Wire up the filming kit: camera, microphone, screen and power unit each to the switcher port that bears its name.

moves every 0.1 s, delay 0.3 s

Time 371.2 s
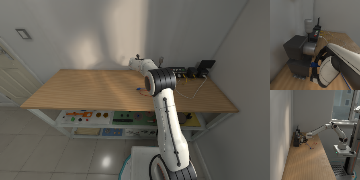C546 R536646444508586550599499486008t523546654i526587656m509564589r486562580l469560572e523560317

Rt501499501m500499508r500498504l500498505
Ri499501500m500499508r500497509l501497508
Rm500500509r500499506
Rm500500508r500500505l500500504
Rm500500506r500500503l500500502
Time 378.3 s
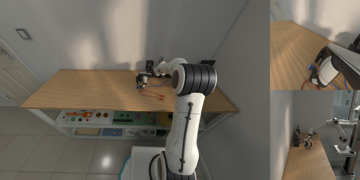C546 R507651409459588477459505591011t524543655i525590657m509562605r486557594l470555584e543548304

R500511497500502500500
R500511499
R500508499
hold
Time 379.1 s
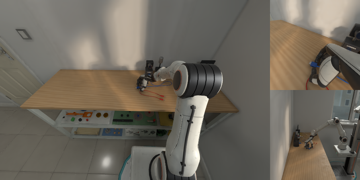C546 R507656408455588483472504596010t524543654i525589655m509562605r486557594l470555584e542546301

Rt500505500i500497501
hold
Rt500504500i500496501
Rt500501499i500498500
Rt501510495i501490496m500500496r500501497l500501497
Rt502518491i503483491m500499495r500500496l501500496
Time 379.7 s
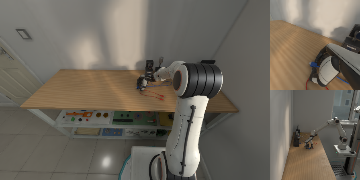C546 R508656408456588483472504596006t525547654i526588656m509562605r486557594l470555584e542546301

Rt502520491i503481491r500500496l501501496
Rm500500495r500500496l501501496
R500502497t502519491m500500495r500500496
R501499497t502520491i504481491r500501496l500501497
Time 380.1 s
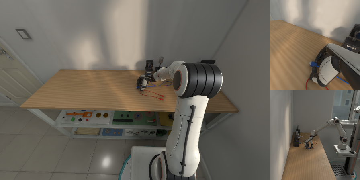C546 R508656408456588483472504596004t525549653i526586655m509562602r486557591l470556582e542546301

R501494497i504480491m500500496r500501496l500501497
R500489498t502520490m500500496r499501496l500501497
R500485499t502517492i502483492m500500496r499501496l500501497
R500485500t501512495i500487494m500500496r499501496l500501497
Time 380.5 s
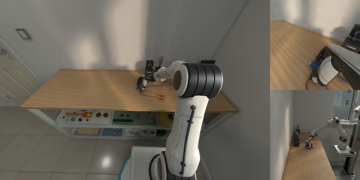C546 R508656407456588483472505596003t525549654i526586655m509561596r486557586l470557578e542545300

R501490500t501508497i500491496m500501496l500501497
R500495499r500502498
R500498499t501509496m500502499
Rr500502499
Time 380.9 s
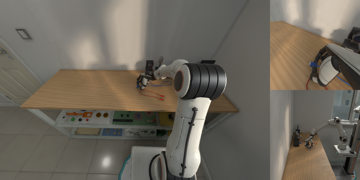C546 R508651407456588483472505596003t524549654i527586656m509561591r486558581l469559574e542544298

hold
hold
R514491501501508500500
R529484503501516499500
R540481505501522499500t501511495i501489495
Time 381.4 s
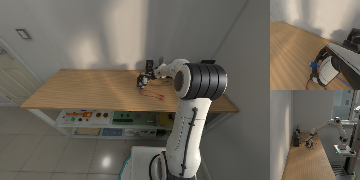C546 R507650407456588482472505596004t524549654i526586656m509564589r486561579l469559572e542544298

R545485506501526499500t502513494i502486493
R548488507501528499500t502515493i503484492
R548491507501528498500t502518492i503482491
R544494507501526498500t502520490i503481489
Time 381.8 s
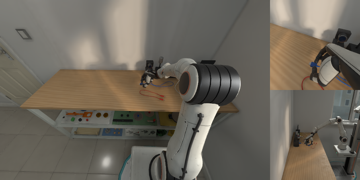C546 R518645409454588493492504600004t524549654i526586656m509564589r486561579l469559572e543541291

R539497506500523498500i504480489
R533499505500519498500
R528499504500516498500
R523499503500514498500
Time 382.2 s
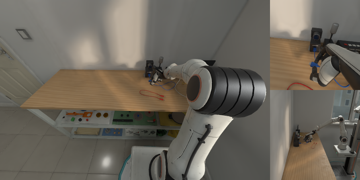C546 R538641414455588512532503595004t524549654i525586656m509564589r486561579l469559572e543538283

R521499503501512498500
R519499503501511498500
R518499503500511498500
R517499503500511498500
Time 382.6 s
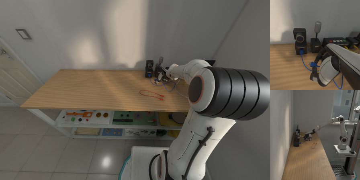C546 R551640416460589523555503583004t524549654i526586656m509564589r486561579l469559572e543537281

R517500503500510499500
R518500503500510499500
R520500503499511499500
R522500503499513499500
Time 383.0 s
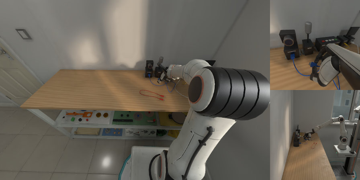C546 R559640418466589530568502573004t524549654i526586656m509564589r486561579l469559572e543538282

R525500505500515498500
R531501506500519498500
R538501508500523498500
R543503509500526498500
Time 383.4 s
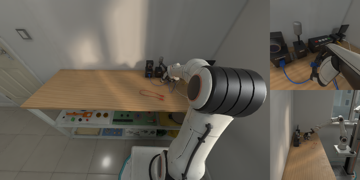C546 R568641420472590534579502561004t524549654i526586656m509564589r486561579l469559572e544538284

R544505511499528498500
R541506513499527498500
R535505516499523497500
R522504520499516497500
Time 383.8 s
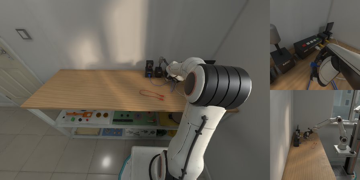C546 R584641424485590541594501533004t524549654i526586656m509564589r486561579l469559572e545541291

R510503522500510498500
R503501515500505499500
R501500506500502499500
hold
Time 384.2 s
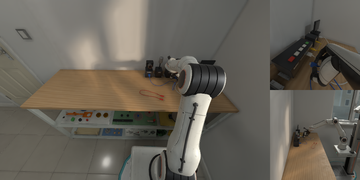C546 R600644431500591542600500501004t524549654i526586656m509564589r486561579l469559572e548549305

Rt502517492i503483491m500501499r499501499
Rt501512494i502487493m500501498r499502498l500501499
R500499499t500508496i501491495
Rm500499500r500501500
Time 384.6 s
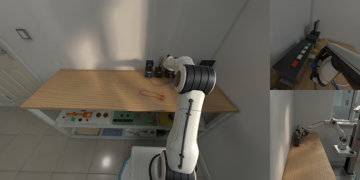C546 R601644435503591542600499496004t524549654i526586656m509564589r486561579l469559572e548552310

Rt501509496m500500501l501499501
R500499500
R501499503496503500500
R501500506492506500500
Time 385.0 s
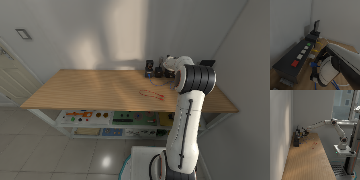C546 R601644435503591542600498496005t523549654i525586656m509564587r485562578l468560571e548552310

R500500508491504499500t501510496i502490495r500499500
R499499506493501499500t501512495i502487494m500499501
R499498504496500499500t502514494i503485493
R500499502t502517493i503484492
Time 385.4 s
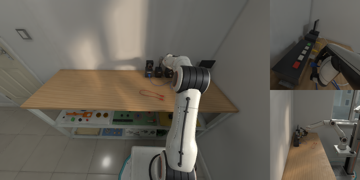C546 R601645437505594535600498490005t523549654i525586656m509565588r486562579l469559572e548556314

R500500502t502516493
R501500502t502512495i502488494m500501498r500501499l500501500
R500499503t501509496i501491495m500501499
R500499502
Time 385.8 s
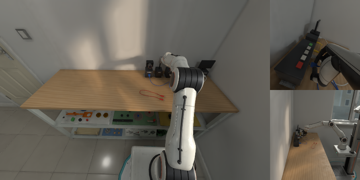C546 R601645438507595530599496490004t523549654i526586656m509564589r486561579l469559572e548560318

Rt502511495i502488494l501499500
Rt503513494i503486493m500500501l501499501
Rt503515493i503484492
Rt503517492i504482491r499500500
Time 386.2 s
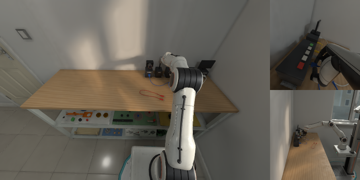C546 R601645439507595530599496490005t522549654i525586656m509565588r486562579l468560571e548561319

Rt503520491i504480490
Rt503520490i504479489
Ri502480489
hold
hold
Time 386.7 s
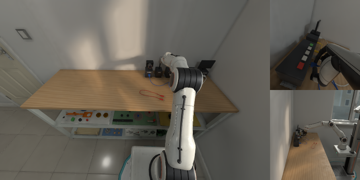C546 R602645439507595530599496490004t523550654i528586656m509565589r485562579l468559572e548561319

R499500500
hold
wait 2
R497500501500505500500
R496501503500509500500
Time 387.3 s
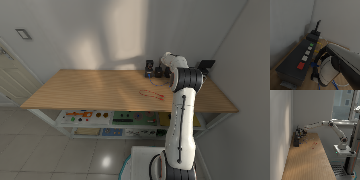C546 R602645440507595530599496490004t522550653i527586656m509565589r485562579l468559572e548561319

R496501504500507500500t505519491
R497501505500504500500
R498501506501502500500
R498501506502501500500
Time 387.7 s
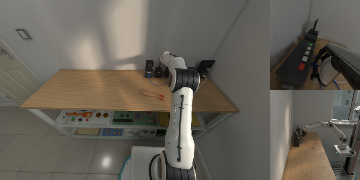C546 R601645440509595530598496482004t521550653i527586657m509565589r485562579l468559572e548563322

R498502507503500500500
R499502508
R499502507502499500500
R499502506
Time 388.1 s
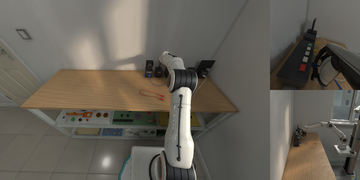C546 R601645441510594531597497478003t520550653i527586657m509565589r485562579l468559572e548565324

hold
R498502505500499500500
hold
hold
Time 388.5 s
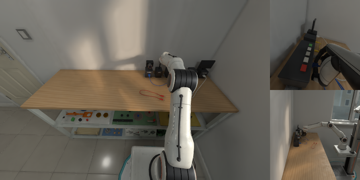C546 R601645442511593534597497478003t520550653i527586657m509565589r485562579l468559572e548565323

R499501504t504510496i501489495
R499501503t499500500i500499500l500500501
R498500501t500499500i500501500l500500501
R498500499t500498500i500501500l501500500
Rt501498500i500501500l501500500
R500499498500500500500t501497500i500502500
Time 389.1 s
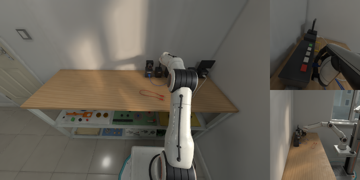C546 R601645442511593534597497478004t519550653i527587657m509565589r485562579l468559572e548565323

Ri500502499
Rt500498500i500502499
hold
R500499499
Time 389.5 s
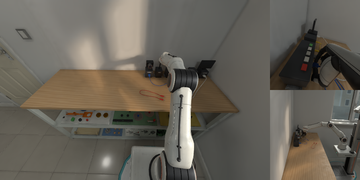C546 R601645442511593534598497478008t519548653i527589657m509565589r485562579l468559572e547564322

Rt500497500i499502500m500499502r500499501l500499501
Rt502496501m500499507r501497504l501497504
Rt503496501i498501500m500497510r501495507l502496506
Rt503498501m500498511r500498509l502498507
R500499499t502499501i498500501m500500508r500499505
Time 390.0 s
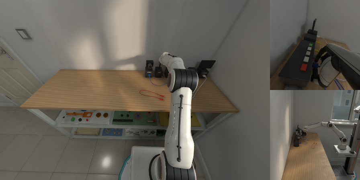C546 R601645442511593534598497478011t520545653i526591656m509564589r485561579l468559572e547564322

R500496498t502499501m500500506r500500503l501499503
R500492497r500500503l500500502
R500489493t501500500r500500503l500500503
R500488489i500499499r500500503
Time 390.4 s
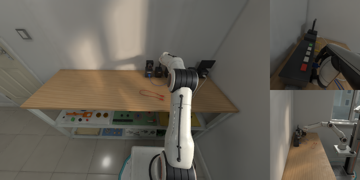C546 R601645442511593534598497478014t523542654i524592656m509562602r486558589l469556580e547564322

R501492487504496497500r500500503l501500502
R502498487508492493500
R502502486509491492500r500500501
R501502488508492494500
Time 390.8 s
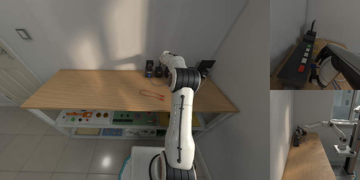C546 R601641439511593534598497478014t524541655i524593657m509561605r486557592l469555583e547561319

R500501492505495496500
R500500495
R500500498501500500500
hold
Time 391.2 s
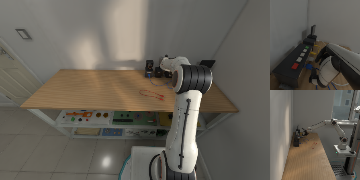C546 R602641435515587547599489490014t524541655i524592656m509561605r486557594l470555584e546552309

hold
hold
R499500500499500500500t500505500i501495500
R499501502t500511500i501489500
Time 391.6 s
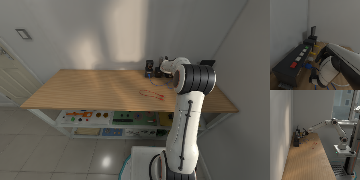C546 R601641434515586549599488491014t524541655i524592656m509561605r486557594l470555584e546551308

R499502502t501505498i501496498m500500499r500500499l500500499
R499502500t500498500i500499500m499500501r500499500l500501500
R500504499t500499500i500497501
R500507499i500497501r500500501l500500501
R500508500t500504500i500496500m500501500
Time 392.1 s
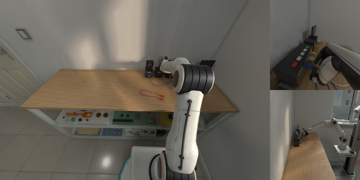C546 R601642435515586548599488491002t524549654i525584656m509561605r486557594l470555584e546551309

R500507500t500503499i500497498
R500504501t501509496i502490495m500501497r500501497l501500497
R500501503t500501500i500499500m500500501r499500500l501500500
R500499504t500501500i500499500m500500501r499500500
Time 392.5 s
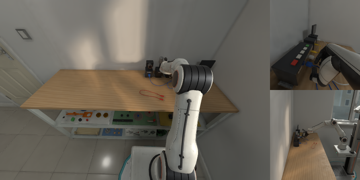C546 R601645435515586548599488491002t525548654i525583657m509561605r486557594l469555585e546552310

R501499503t500502500i500498500m500500497r500501496l500501497
R501498504500501500500t500502500i500497500m500500495r500500496l501500496
R501498505t501503499r500500496l501501496
R500498506501501500500t501502500i500497500m500500496r500500496l501501497
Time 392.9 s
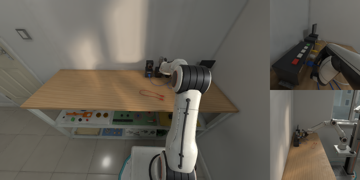C546 R601647436515586548599488491000t524553653i526579655m509562605r485557593l470555584e546553311

R500497507t501501500i500498499m500500496l501501497
R499497508500501500500t501500501i500498500m500500496r500501496l500501497
R499498506i500499500m500501496
Rt501499501m500501499r500501499
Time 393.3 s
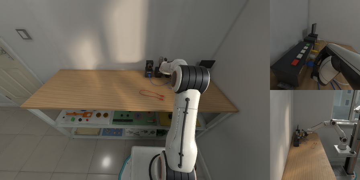C546 R602647437516586548599488489000t523555653i526578656m509562600r486557588l470557579e546554313

R499497506m500500502r500500502l501499502
Rm500499504r500500503l501499503
Ri500500501m500499504r500500504l501499504
Rt501498502m500500504
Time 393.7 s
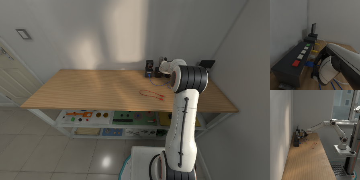C546 R602647438516587547599488488000t523555653i526578656m509563595r486558585l469558576e546555314

Rm500500503r500500502l500499502
R499497505m500500503r500500502
R499498500t501496502i499503501l500500502
R499497495t501492502i499508501m499500503r500500503l500500502
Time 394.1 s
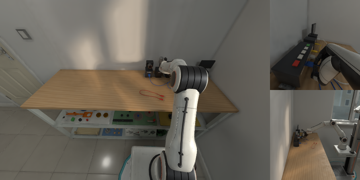C546 R602647438516587547599488488000t523555653i526578656m509561600r486558589l470556581e546555314

R499495492t501490502i499510500m499500503l500500503
R500491490t501493500i499508500m500501503r500499502
R500486490
R500484489500501500500
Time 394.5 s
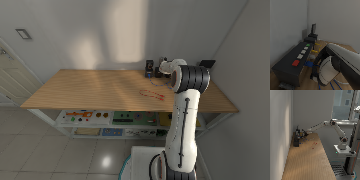C546 R602646436516586548599488488002t524549655i525584657m509561603r486558592l469556583e546554312

R498486482500503500500t500499500l501500500
R494488473500507500500
R485492470500515501500
R476495471500523502500
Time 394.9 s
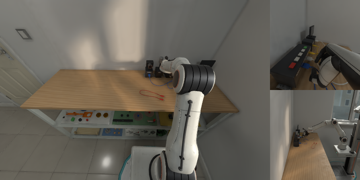C546 R601641432517586548598488487011t525544655i525590657m509562605r486557593l469556585e545551308

R470499473500527502500
R467501473500529502500
R465501473501529502500
R466501473501529502500
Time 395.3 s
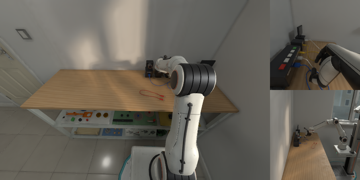C546 R594638419527586544592490463011t525543655i525590657m509562605r486557593l470556585e542548304

R467501473501529502500
R467502474501529502500
R467502474501529502500
R468503474501528502500
